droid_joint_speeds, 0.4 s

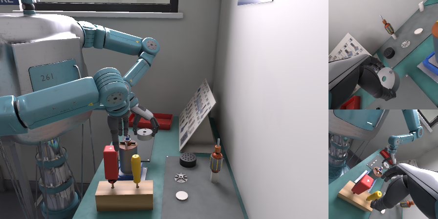R joints 66 27 -61 84 98 -85 -63, 442 -76 267, 0 1 -100, -39 92 0, 70, tips 15 4 124, 24 89 125, 7 89 126. L joints 76 49 -125 130 16 -85 127, 342 237 116, -1 0 -100, -92 -39 1, 64, tips 15 -5 125, 24 -84 125, 6 -85 125. Torso joints 434. Base. Camera 832 -574 619, -40 83 -38, 90 44 1

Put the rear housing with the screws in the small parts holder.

[0.00, 0.00, 0.00, 0.00, 0.00, 0.00, 0.00, 0.27, 0.000, 0.000, 0.000, 0.000, 0.000, 0.000, 0.000, 0.000, 0.000, -0.58, 0.07, 0.09, -0.39, -0.50, 0.25, 0.06, 0.48, 0.000, 0.000, 0.000, 0.000, 0.000, 0.000, 0.000, 0.000, 0.000, 0.001, 0.000, 0.000, 0.000]
